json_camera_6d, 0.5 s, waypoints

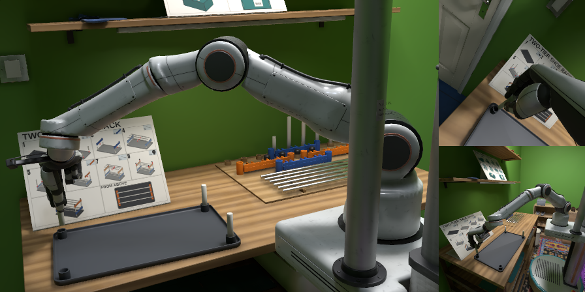R -438 154 1241, 0 89 45, -45 -41 80, 6, tips 22 51 177, 34 79 178, 9 77 178, -14 61 79, -31 59 72. Base. Camera 602, -4 -96 -29
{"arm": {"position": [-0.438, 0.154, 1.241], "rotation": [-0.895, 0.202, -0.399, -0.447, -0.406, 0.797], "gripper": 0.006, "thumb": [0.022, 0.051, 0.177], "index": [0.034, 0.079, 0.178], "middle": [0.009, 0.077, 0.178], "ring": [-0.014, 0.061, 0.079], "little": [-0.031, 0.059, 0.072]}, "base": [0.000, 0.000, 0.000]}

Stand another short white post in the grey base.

{"arm": {"position": [-0.442, 0.162, 1.242], "rotation": [-0.893, 0.188, -0.409, -0.450, -0.408, 0.795], "gripper": 0.000, "thumb": [0.022, 0.062, 0.174], "index": [0.032, 0.074, 0.176], "middle": [0.009, 0.072, 0.177], "ring": [-0.014, 0.060, 0.080], "little": [-0.030, 0.059, 0.072]}, "base": [0.000, 0.000, 0.001]}
